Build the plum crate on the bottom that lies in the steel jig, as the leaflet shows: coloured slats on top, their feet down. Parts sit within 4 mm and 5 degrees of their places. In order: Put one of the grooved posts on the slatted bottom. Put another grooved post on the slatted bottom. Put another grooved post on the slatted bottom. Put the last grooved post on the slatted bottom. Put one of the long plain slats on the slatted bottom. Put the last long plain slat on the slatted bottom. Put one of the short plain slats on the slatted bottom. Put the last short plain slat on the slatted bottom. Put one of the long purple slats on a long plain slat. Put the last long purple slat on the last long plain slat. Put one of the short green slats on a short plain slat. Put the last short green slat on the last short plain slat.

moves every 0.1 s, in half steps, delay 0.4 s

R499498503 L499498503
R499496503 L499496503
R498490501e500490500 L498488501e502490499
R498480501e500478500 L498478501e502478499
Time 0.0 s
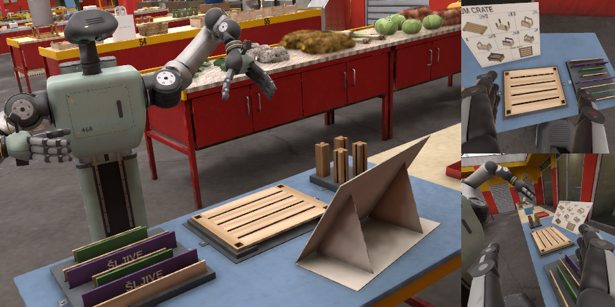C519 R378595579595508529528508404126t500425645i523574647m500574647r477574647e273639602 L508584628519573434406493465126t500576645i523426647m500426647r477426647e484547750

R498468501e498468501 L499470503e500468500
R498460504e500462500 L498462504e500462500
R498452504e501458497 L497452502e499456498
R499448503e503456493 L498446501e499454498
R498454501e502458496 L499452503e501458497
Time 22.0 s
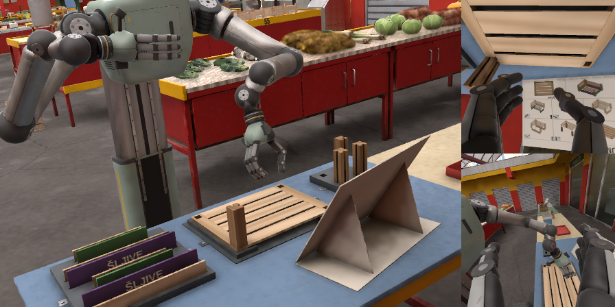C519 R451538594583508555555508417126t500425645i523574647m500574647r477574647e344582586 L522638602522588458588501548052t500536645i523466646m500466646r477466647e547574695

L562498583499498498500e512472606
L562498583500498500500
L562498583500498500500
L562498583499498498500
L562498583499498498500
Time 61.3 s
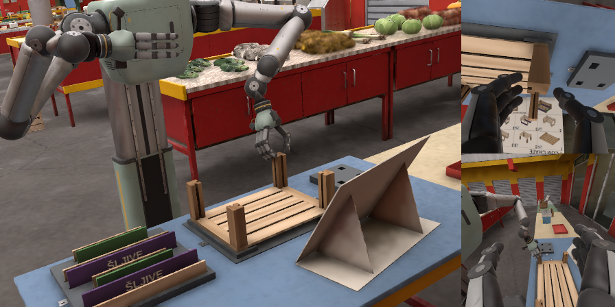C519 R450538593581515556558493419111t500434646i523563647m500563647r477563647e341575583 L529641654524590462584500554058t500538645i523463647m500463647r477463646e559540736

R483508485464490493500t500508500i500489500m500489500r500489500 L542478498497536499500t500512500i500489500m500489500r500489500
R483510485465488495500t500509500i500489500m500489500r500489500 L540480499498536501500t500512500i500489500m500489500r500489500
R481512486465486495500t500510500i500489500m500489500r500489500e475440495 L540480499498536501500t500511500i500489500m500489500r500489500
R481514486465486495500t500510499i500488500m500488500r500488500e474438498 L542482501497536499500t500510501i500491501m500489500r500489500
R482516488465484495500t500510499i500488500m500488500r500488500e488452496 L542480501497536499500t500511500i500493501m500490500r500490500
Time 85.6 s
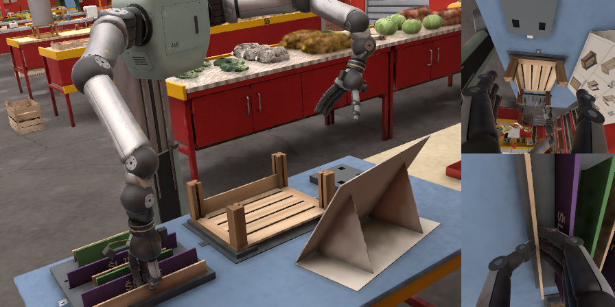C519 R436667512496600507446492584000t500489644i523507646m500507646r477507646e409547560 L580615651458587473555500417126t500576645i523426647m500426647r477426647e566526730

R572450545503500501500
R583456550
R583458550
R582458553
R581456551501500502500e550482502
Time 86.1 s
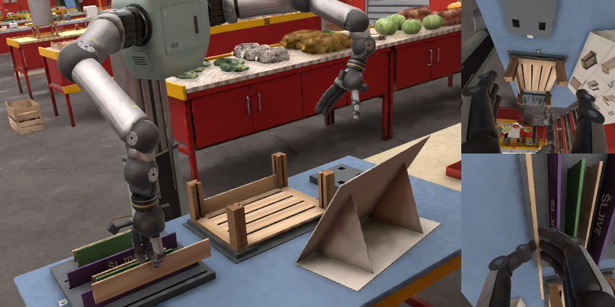C519 R444652516496600506446493584000t500489644i523507646m500507646r477507646e406538559 L579615651458587473555500417126t500576645i523426647m500426647r477426647e566526730

R583456554e559482501
R582458553e562484501
R581460551
R582460553503500501500
R581462558
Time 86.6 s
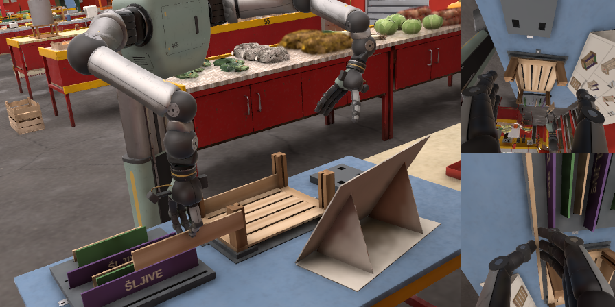C519 R467641529495600507446491584000t500489644i523507646m500507646r477507646e415533558 L579615651458587473555500417126t500576645i523426647m500426647r477426647e566526730

R579468562e570482513
R575476567e570478517
R575480570
R571484575
R568490577503498501500e570494525
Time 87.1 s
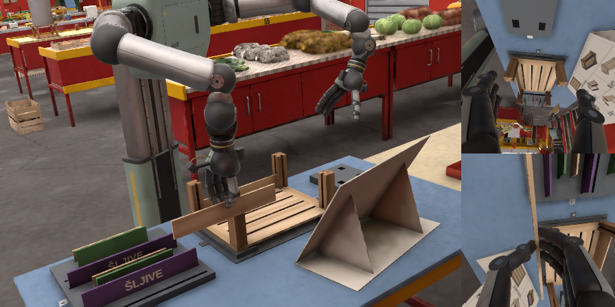C519 R492630546495599509446490584000t500489644i523507646m500507646r477507646e431529560 L580615651458587473555500417126t500576645i523426647m500426647r477426647e566526730

R564496580e573488532
R564496580
R560496577
R554498572
R540504555
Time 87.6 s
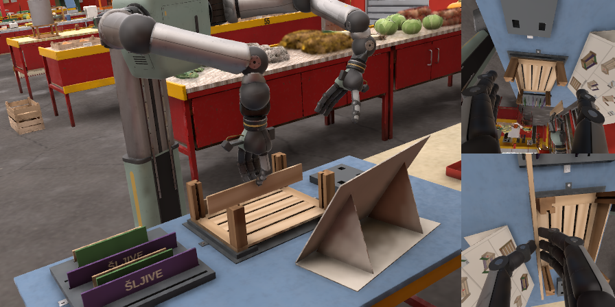C519 R510627564495599510445489583000t500489644i523507646m500507646r477507646e448525567 L580615651458587473555500417126t500576645i523426647m500426647r477426647e566526730

R524508535
R509506513
R499502503
hold
hold
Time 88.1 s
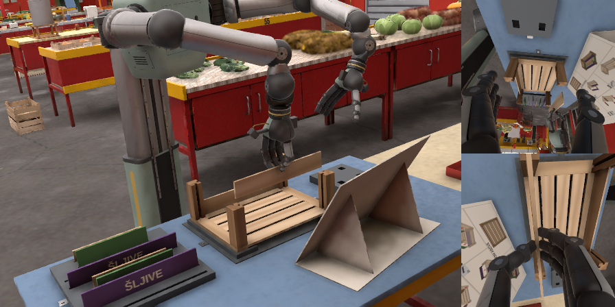C519 R525628581494599510445489583000t500489644i523507646m500507646r477507646e460527574 L580615652458586473555500417126t500576645i523426647m500426647r477426647e566526730

hold
hold
hold
R496498501
R494498499
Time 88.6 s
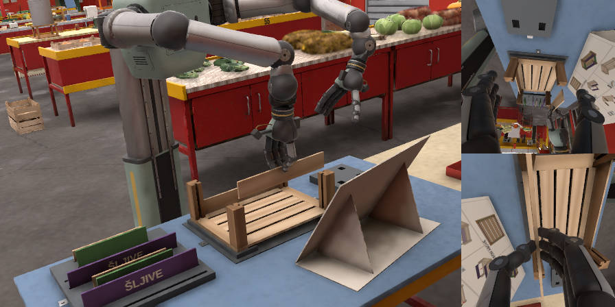C519 R526628582495599510445489583000t500489644i523507646m500507646r477507646e461528574 L580615652458587473555500417126t500576645i523426647m500426647r477426647e566526730

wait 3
Rt500524487i500486493m500488495
hold
hold
R497508502500502500500
R496518501498502501500
R496518501
R498516501
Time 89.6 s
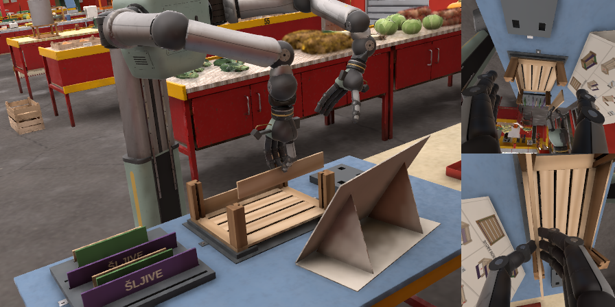C519 R525628582495599510445489583000t500489644i523507646m500507646r477507646e461527574 L580615652458587473555500417126t500576645i523426647m500426647r477426647e566526730

R497516502
R497516502
R496516501
R496516501500500500500
R497510499
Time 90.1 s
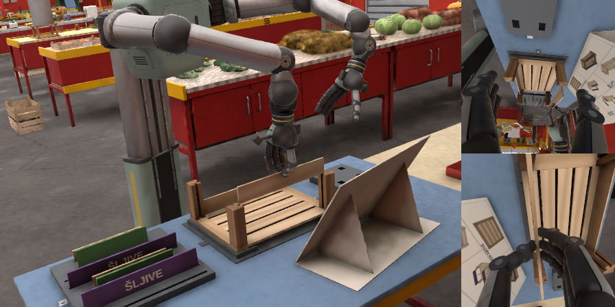C519 R525633582494599510446489583000t500489644i523507646m500507646r477507646e462530574 L580615652458587473555500417126t500576645i523426647m500426647r477426647e566526730

R498504501
hold
hold
R496520501
R496548501
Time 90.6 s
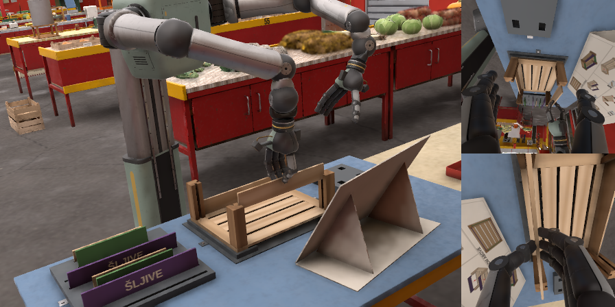C519 R525637582494599510446489583000t500489644i523507646m500507646r477507646e462533575 L580615652458587473555500417126t500576645i523426647m500426647r477426647e566526730

R497566499
R500572500
R498572501
R497564502
R496548501
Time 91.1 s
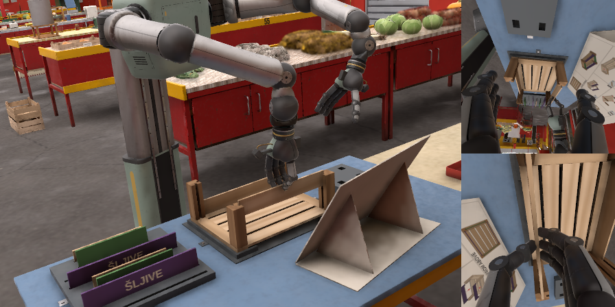C519 R525648582494599510446488583000t500489644i523507646m500507646r477507646e464538577 L580615652458587473555500417126t500576645i523426647m500426647r477426647e566526730

R497530502
R497512499
hold
R497498502
hold
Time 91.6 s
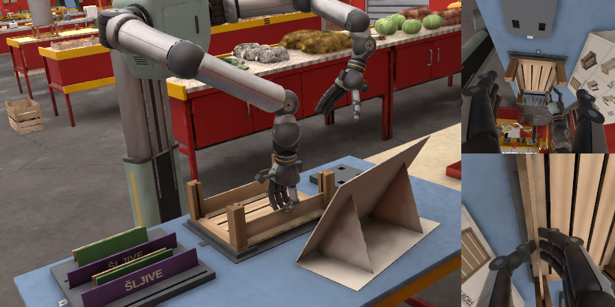C519 R525662582494599510446488583000t500489644i523507646m500507646r477507646e467548582 L580615652458587473555500417126t500576645i523426647m500426647r477426647e566526730

hold
Rt500518491i500489495m500491496r500489495
Rt500506498i500496499m500497499r500496499
Rt500499500i500501500m500501500r500501500
hold
Rt500500499i500501499r500501499
Rt500500499m500501499
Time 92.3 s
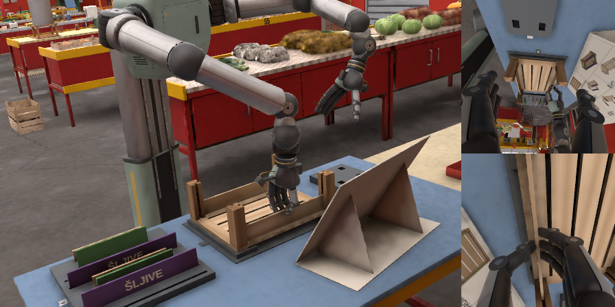C519 R525662582494599509446489583002t500488645i523508647m500508647r477508647e467549582 L580615652458587473555500417126t500576645i523426647m500426647r477426647e566526730

Rt500498500i500503500m500503500r500503500
Rt500497500i500503500m500504500r500503500
Rt500497500m500503500
Ri500504500m500503500r500503500
R497494499t500499500r500503500
R496474501
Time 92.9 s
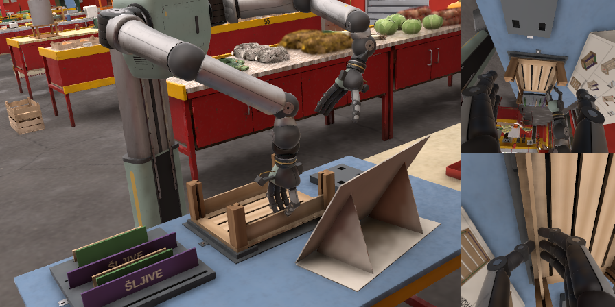C519 R525662582494599509446489583007t500486644i523510646m500510646r477510646e467549582 L580615652458587473555500417126t500576645i523426647m500426647r477426647e566526730

R488450501m500501500e490464482
R459442497
R426446495
R405452492
R398456493
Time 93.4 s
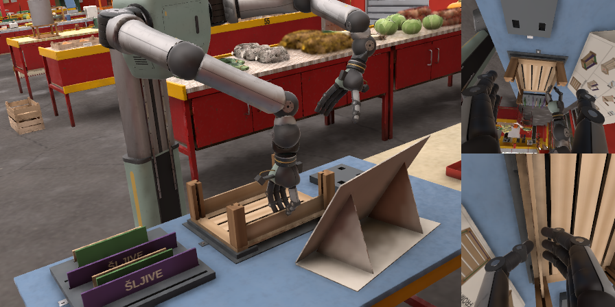C519 R525659582494599509446489583012t500484644i523514646m500514646r477514646e465545579 L580615652458586473555500417126t500576645i523426647m500426647r477426647e566526730

R396462489
R396466487500500500500
R398476478
R398488468e410484479
R398500458500498500500e414488484
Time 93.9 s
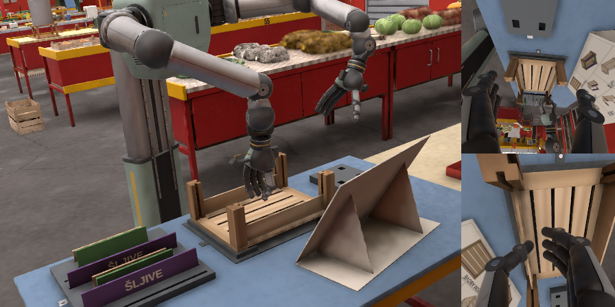C519 R503646580494599509446489584013t500484644i523515646m500514646r477514646e441535564 L580615651458586473555500417126t500576645i523426647m500426647r477426647e566526730

R402506453
R403512450500500500500
R406512448
R406514448
R405514446497500499500
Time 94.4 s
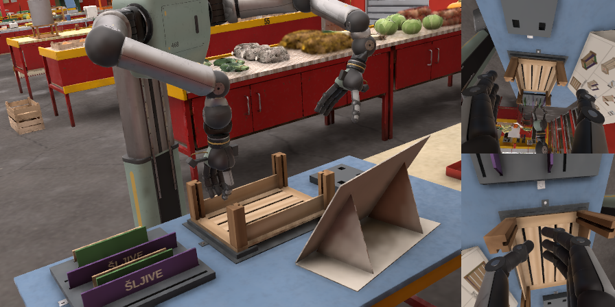C519 R476642572495600509445490583013t500484644i523515646m500514646r477514646e414531558 L580615651458587473555500417126t500576645i523426647m500426647r477426647e566526730

R408514447
R409514449
R406514448
R408514447
R412514449
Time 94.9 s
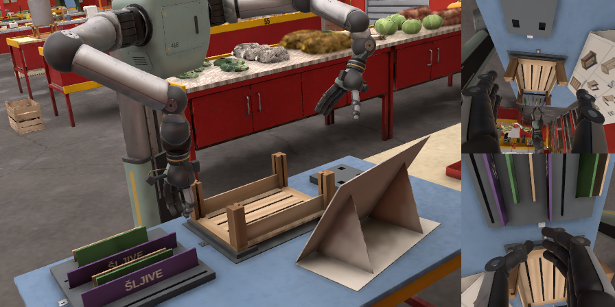C519 R448646555496600508445491583013t500484644i523515646m500514646r477514646e391532560 L580615651458587473555500417126t500576645i523426647m500426647r477426647e566526730

R418514455499500498500
R441514468
R466516482
R485510493
R494502499
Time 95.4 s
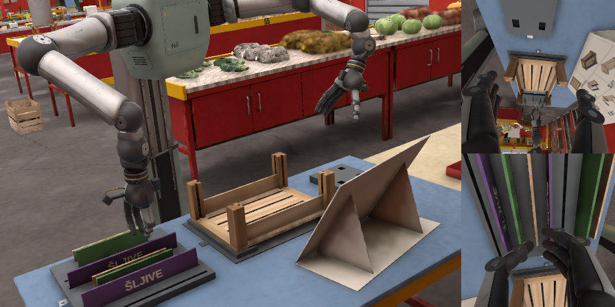C519 R425650542495600508445491583013t500484644i523515646m500514646r477514646e375534566 L579615651458587473555500417126t500576645i523426647m500426647r477426647e566526730

hold
hold
hold
R499498503
hold
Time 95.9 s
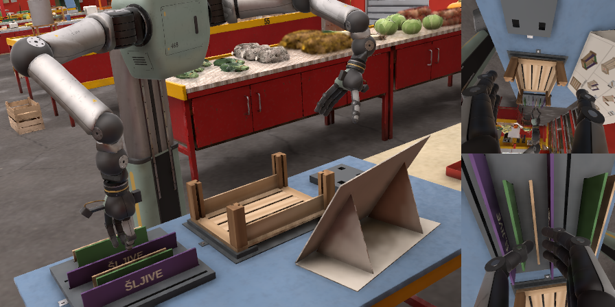C519 R418653538496600507445492583013t500484644i523515646m500514646r477514646e374534566 L580615651458587473555500417126t500576645i523426647m500426647r477426647e566526730

R502498503
hold
R501498504
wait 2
R499522503498500501500
R501546504
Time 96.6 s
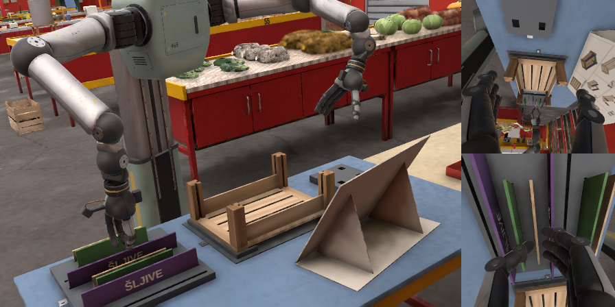C519 R419653538496600507445492583013t500484644i523515646m500514646r477514646e374534566 L580615651458587473555500417126t500576645i523426647m500426647r477426647e566526730

R502552503
R501544502
R498538501497500499500
R499528503
R498514504
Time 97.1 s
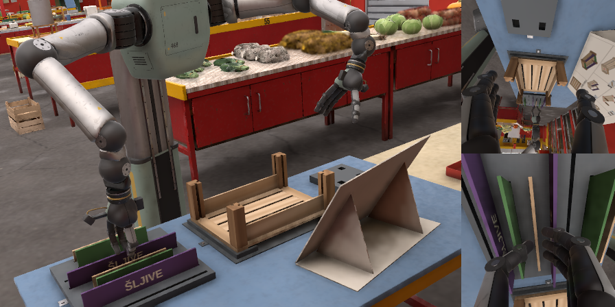C519 R419663538495600507445492583013t500484644i523515646m500514646r477514646e379537564 L580615651458587473555500417126t500576645i523426647m500426647r477426647e566526730

hold
R499498503
Ri500499500m500499500r500499500
Rt500504500i500496500m500496500r500496500
hold
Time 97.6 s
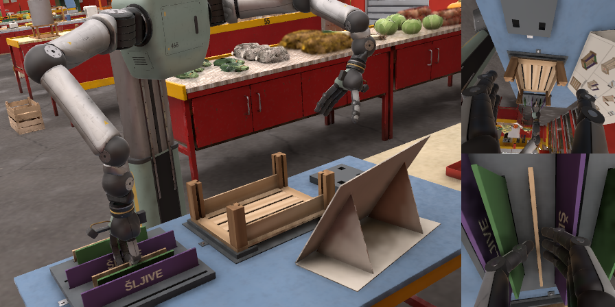C519 R419668538495600506445492583013t500484644i523515646m500514646r477514646e382539563 L579615651458587473555500417126t500576645i523426647m500426647r477426647e566526730

Ri500495500m500496500r500495500
Rt500504500i500495500m500496500r500495500
Ri500495500m500496500r500495500
Rt500499500i500495500m500495500r500495500
Rt500501500i500499500m500499500r500499500
Rt500511496i500495498m500496498r500495498
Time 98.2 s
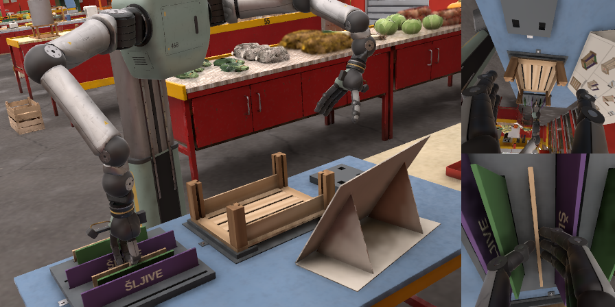C519 R419668538496600506445493583005t500487644i523509647m500510646r477509647e383539563 L579615651458587473555500417126t500576645i523426647m500426647r477426647e566526730

Rt500522489i500491495m500492495r500491495
R499494503t500527485i500487493m500488494r500487493
R499472503t500525485
R502450503i500486493m500487494r500486493
R511436512500496500500t500524486
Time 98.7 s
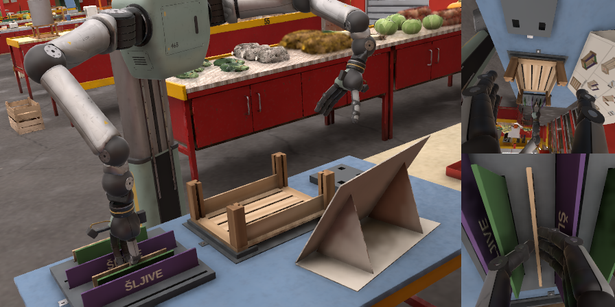C519 R419668538496600506445493583001t500489645i523507647m500507646r477507647e383539563 L580615651458587473555500417126t500576645i523426647m500426647r477426647e566526730

R526434523500490500500
R552446540501482502500
R572460555501474502500
R582466563499470503500
R582466563499470503500
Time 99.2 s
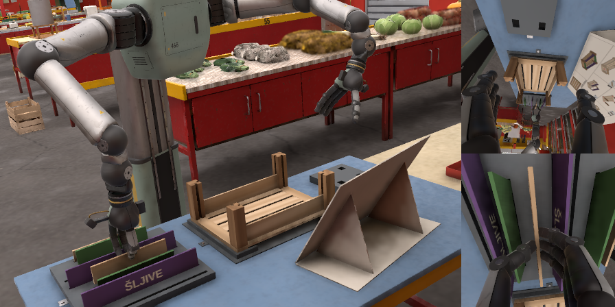C519 R422656540496600505443493582000t500490644i523507646m500507646r477507646e376535565 L579615651458587473555500417126t500576645i523426647m500426647r477426647e566526730

R582468563501470502500
R580468564500470500500
R580466564500470500500
R582466563501470502500
R582468563501470502500e596488488
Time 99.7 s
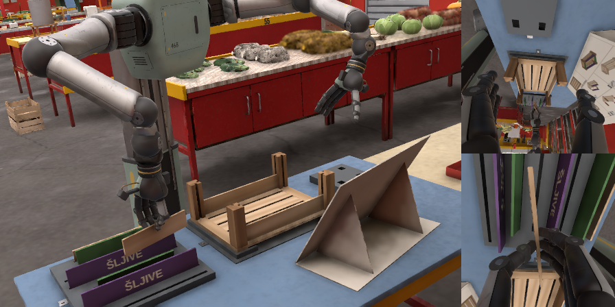C519 R441647554493600504425492566000t500490644i523507646m500507646r477507646e387534561 L580615651458587473555501417126t500576645i523426647m500426647r477426647e566526730

R582468563500470500500
R582466563500470500500
R579468562501472502500e600486504
R580468564501470502500e610468512
R581470561500470500500e608466520
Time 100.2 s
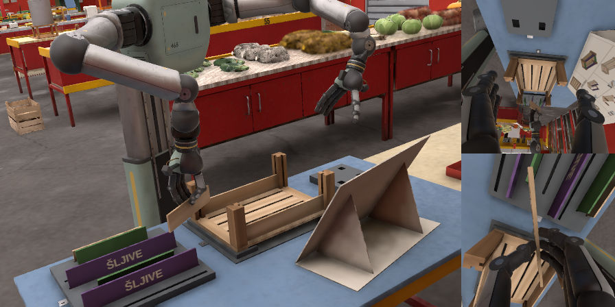C519 R463639570491600502410491542000t500490644i523507646m500507646r477507646e409532558 L580615651458587473555500417126t500576645i523426647m500426647r477426647e566526730

R585472563500470500500e614468531
R582478563501470502500e612470539
R582482563500470500500e603478543
R582488563500470500500e600490550
R582490563500470500500
